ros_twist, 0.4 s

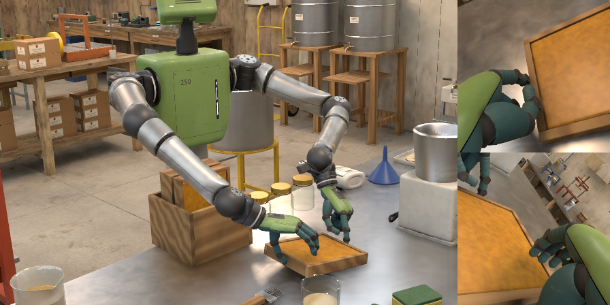R 737 -95 913, 24 26 -93, 47 81 35, 61, tips 15 8 124, 21 84 126, 4 84 126, -13 84 121, -27 87 109. L 645 88 875, -3 -31 -95, -97 -23 11, 0, tips 33 -78 94, 26 -111 121, 5 -40 64, -10 -38 59, -22 -37 55. Camera 1857 -992 1626, -81 51 -30, 54 84 -4

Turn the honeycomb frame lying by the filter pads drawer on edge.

right_twist: {linear: {x: -0.014, y: 0.054, z: 0.124}, angular: {x: -0.23, y: -0.18, z: 0.24}}
right_gripper: {position: 0.043}
right_thumb: {thumb_x: 0.001, thumb_y: 0.002, thumb_z: 0.000}
right_index: {index_x: 0.000, index_y: 0.000, index_z: 0.000}
right_middle: {middle_x: 0.000, middle_y: 0.000, middle_z: 0.000}
right_ring: {ring_x: 0.000, ring_y: 0.000, ring_z: 0.000}
right_little: {little_x: 0.000, little_y: 0.000, little_z: 0.000}
left_twist: {linear: {x: 0.001, y: 0.042, z: -0.008}, angular: {x: 0.00, y: 0.00, z: 0.00}}
left_gripper: {position: 0.000}
left_thumb: {thumb_x: 0.000, thumb_y: 0.000, thumb_z: 0.000}
left_index: {index_x: 0.006, index_y: 0.005, index_z: 0.001}
left_middle: {middle_x: 0.000, middle_y: 0.000, middle_z: 0.000}
left_ring: {ring_x: 0.000, ring_y: 0.000, ring_z: 0.000}
left_little: {little_x: 0.000, little_y: 0.000, little_z: 0.000}
